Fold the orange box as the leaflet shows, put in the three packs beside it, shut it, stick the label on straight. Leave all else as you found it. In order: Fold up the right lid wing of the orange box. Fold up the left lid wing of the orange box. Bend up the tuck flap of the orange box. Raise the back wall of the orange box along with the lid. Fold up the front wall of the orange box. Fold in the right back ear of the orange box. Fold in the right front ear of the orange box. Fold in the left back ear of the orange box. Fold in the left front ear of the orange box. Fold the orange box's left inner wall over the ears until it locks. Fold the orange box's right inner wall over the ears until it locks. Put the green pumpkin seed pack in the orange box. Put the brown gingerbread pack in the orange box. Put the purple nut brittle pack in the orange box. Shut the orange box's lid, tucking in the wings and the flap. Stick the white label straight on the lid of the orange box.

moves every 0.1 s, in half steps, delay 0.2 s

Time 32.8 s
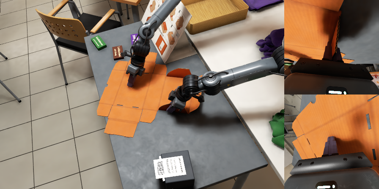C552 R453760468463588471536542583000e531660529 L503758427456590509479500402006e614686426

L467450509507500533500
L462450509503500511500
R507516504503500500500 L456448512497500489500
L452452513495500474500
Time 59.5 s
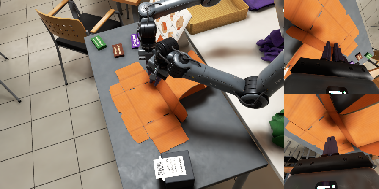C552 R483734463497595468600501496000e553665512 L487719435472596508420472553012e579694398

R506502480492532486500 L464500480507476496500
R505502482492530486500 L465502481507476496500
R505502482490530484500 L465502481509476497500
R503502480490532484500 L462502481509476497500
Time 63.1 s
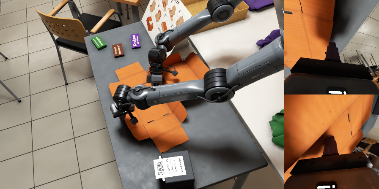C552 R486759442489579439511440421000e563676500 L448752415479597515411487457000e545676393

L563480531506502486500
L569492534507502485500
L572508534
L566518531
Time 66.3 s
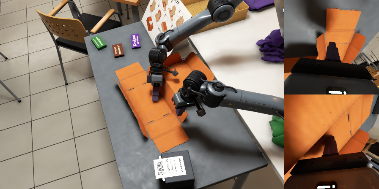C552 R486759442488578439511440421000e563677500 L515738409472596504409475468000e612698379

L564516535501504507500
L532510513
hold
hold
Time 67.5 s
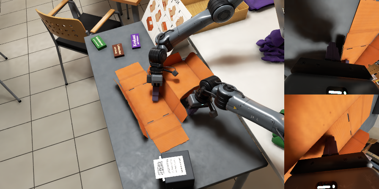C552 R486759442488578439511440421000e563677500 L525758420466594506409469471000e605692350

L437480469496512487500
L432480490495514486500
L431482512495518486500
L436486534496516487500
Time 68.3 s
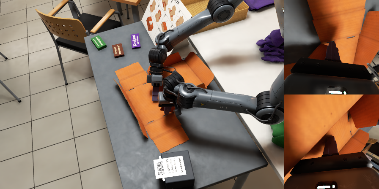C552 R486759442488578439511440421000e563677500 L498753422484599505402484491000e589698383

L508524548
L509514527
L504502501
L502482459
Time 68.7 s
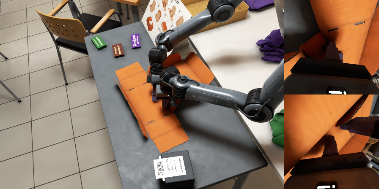C552 R486759442488578439511440421000e563677500 L497757433485599504401485493000e581696385

L503468419503498500500
L514470400503494503500
L520480400501494507500
L497496402500506503500
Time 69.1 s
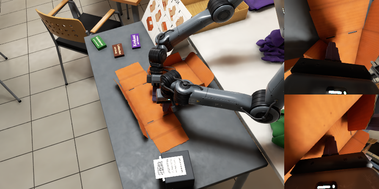C552 R486759442488578439511440421000e563677500 L498753422484599506402484491000e585697384

L465510406499518496500
L448516411499524493500
L446520413497526491500
L439520417497526491500
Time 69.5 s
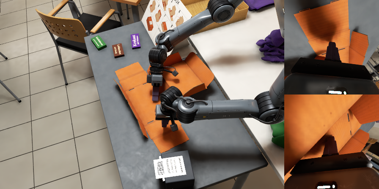C552 R486759442488578439511440421000e563677500 L494753401484598507401484498000e590698383

L428518428499522493500
L413518450500512497500
L408516477
L430508520
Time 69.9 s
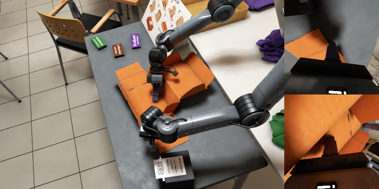C552 R486759442488578439511440421000e563677500 L479757384491599509402490516000e571692377

L462502556499500501500
L515496558496508504500
L556490535493516510500e573544510
L572490528493520513500
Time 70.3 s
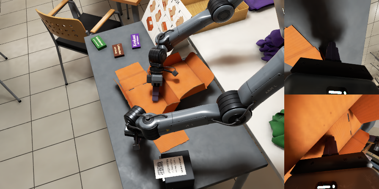C552 R486759442488578439511440421000e563677500 L467758390491599508402489518000e555684375

L566488539491522514500
L550488555490526513500
L534492564488528511500
L512496572490526513500
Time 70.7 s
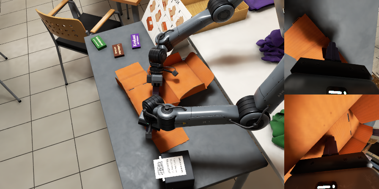C552 R486759442488578439511440421000e563676500 L481755398482598504408482534000e572692375

L495500575491522511500
L473504567493514507500
L457508559497506503500
L448512542
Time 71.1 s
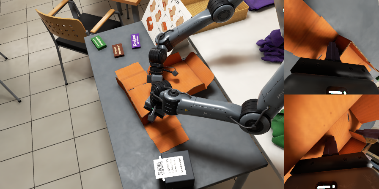C552 R486759442488578439511440421000e563676500 L482755413474597500417478552000e573692371

L453514526
L470508509
L497500497
L539492477
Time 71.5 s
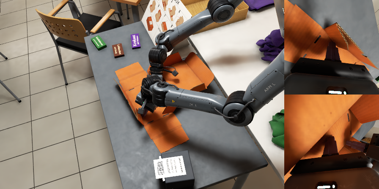C552 R486759442488578439511440421000e563677500 L472757421474597499418478553000e561687377

L569484450500498500500
L565488423504490496500
R504512501 L541486416509484492500
R501500499 L521454438507486493500e543520536
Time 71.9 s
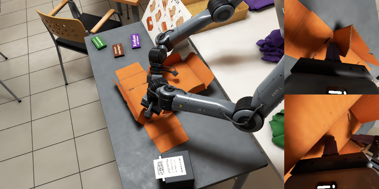C552 R486759442488578439511440421000e563677500 L479755416474596500418478552000e568690372

R499480499 L510420470503492494500
R497446497 L504402490
R496418499 L499404496
R499408501 L499442499
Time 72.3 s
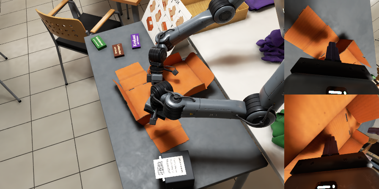C552 R486756441488579440510441420000e564678500 L485743403478598502412479543000e578695379

R501414501e510506490 L501480499
R501448499e503500489
R500482497 L500500500
hold
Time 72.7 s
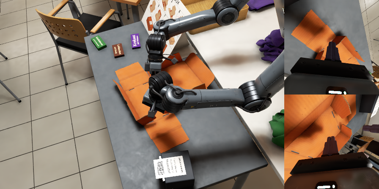C552 R485739442487579440511441420000e569681499 L485732403479598502412480543000e577694393

hold
B500499501
B501495509
B503488523
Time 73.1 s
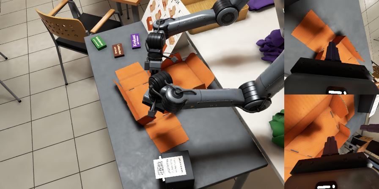C552 R485736441487579440511441420000e568681499 L485732403479598502412480543000e577694393

B506480538
B509473551
B510468561
B511466567
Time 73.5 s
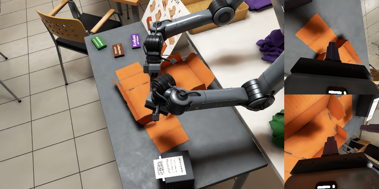C552 R485737436493579439518441421000e564681500 L488732398479598500409480536000e580694395

B512465568
B511466565
B509470558
B507476547
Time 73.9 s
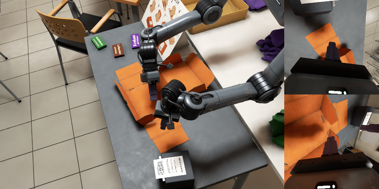C552 R486737424505579439533441427000e551681503 L497732387479598496403480516000e587694403

B505483533
B503491518
B501496509
B499493514
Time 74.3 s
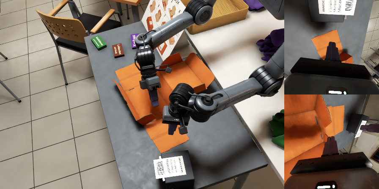C552 R488736417513579440542441432000e541681503 L503732382480598493402480503000e592694410

B497484529
B496475545
R500502506 B496469556
B496465564
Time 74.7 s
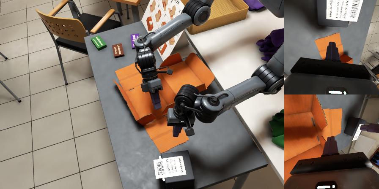C552 R491736414517579441547441435000e538681503 L509732379480598491402480497000e594694413

B495463568
L500500500 B495463568
B496466563
B496471554
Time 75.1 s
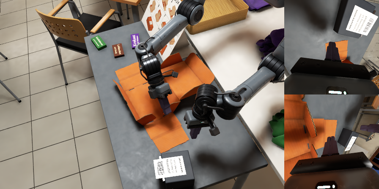C552 R503737407529579445559441445000e532681504 L527732377482598488405480478000e603694426

B497478541
B498485527
B499494512
hold
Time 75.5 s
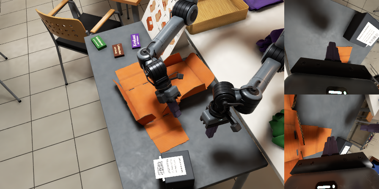C552 R512737404536579450567441455000e525681503 L541732377484598485409480463000e609694439

hold
hold
hold
hold
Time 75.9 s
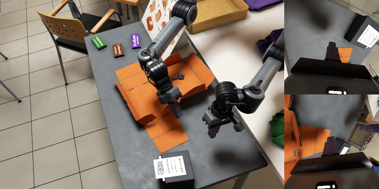C552 R513737403537579451567441455000e525681503 L542732377485598485409480463000e610694440

hold
R494500520496486507500 L493496504500500500513
R488502539491472514500 L487494510500500497515
R484504549491468517500 L484492512
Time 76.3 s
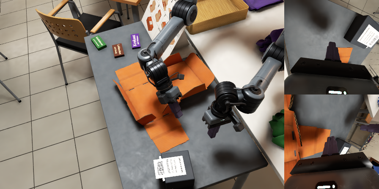C552 R513737403537579451568441457000e525681503 L542732377485598485409480462000e610694440

R485502548491468517500 L484492512500500500522
R486502546491468517500 L486492511499500499500
R486502546493468515500 L486492511500500497508
R485502545493470515500 L486492511
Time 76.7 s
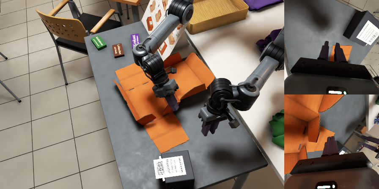C552 R510737414538580454583449479000e521682508 L538730380486598485409481462022e608694440

R484502544490470515500e470502535 L481494512501500499507
R485502545490468515500e458496543 L483496514500500497500
R484502546491468517500e455492546 L480494517500500497507
R485502545491468517500e455492546 L477494517500500497500
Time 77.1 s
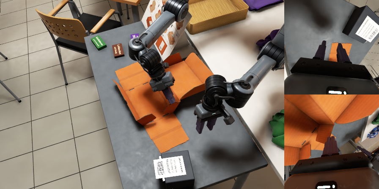C552 R507738424539582458591459503000e516683515 L535729382487598485409483462037e606693440

R486502546493468515500e461492546 L476496518500500497507
R485502548493468515500e464490543 L474496519500500497500
R485502545490468515500e464484546 L474496519499500496506
R485502545490468515500e460480550 L473498521
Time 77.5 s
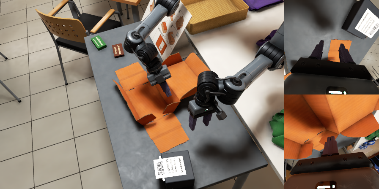C552 R503738434538584462592472528000e507682525 L530728386490598485409485462051e603692440

R484502546491470517500e458476549 L473498521500498497505
R484502546491470517500e460472547 L474498519
R485502545490468515500e460468547 L474498519500500497505
R485502545491468514500e460466545 L474500519500500497500
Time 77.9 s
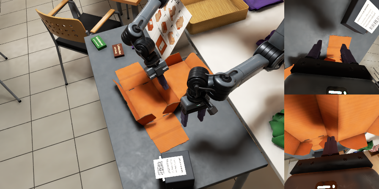C552 R500739445535587465585486551000e498678536 L524727391493599485409487462062e601691438

R482502545493468515500e462462545 L473500521500500497505
R482502545491468517500e465460545 L473498521501500496500
R485502545491470517500e474466545 L473498521501500496504
R484502546491470517500 L474500522500500497500
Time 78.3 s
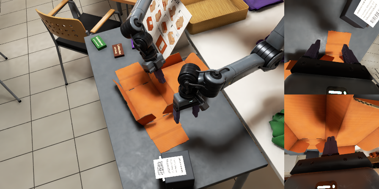C552 R496739455533589467570500571000e490670547 L518727395495599485408489462072e597689437

R485502545490468515500 L476502521499500496504
R485502545491468514500 L474502519
R485502545493470515500 L473500518500500497504
R484502546491470517500 L474500519500500497500
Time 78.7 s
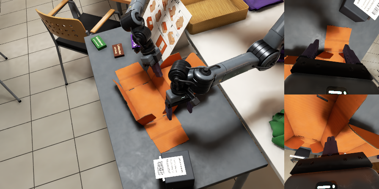C552 R493739465530590468550514585000e486664556 L512727400498599485408492462080e593686435

R484504546491468517500 L474502522500500497504
R484502544491468517500 L474504522500500497500
R484502544490468515500 L473502521500500497500
R485502545490468515500 L473502518500500497500
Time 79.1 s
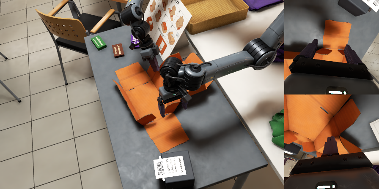C552 R490740474526591469529523593000e485660565 L507727404500599485408494461088e589684434

R484504546491470517500 L474504519500500497504
R482504545491470517500 L474508519500500497500
R484502544491468517500 L474508519500500497500
R484502544491468517500 L474510519500500497500
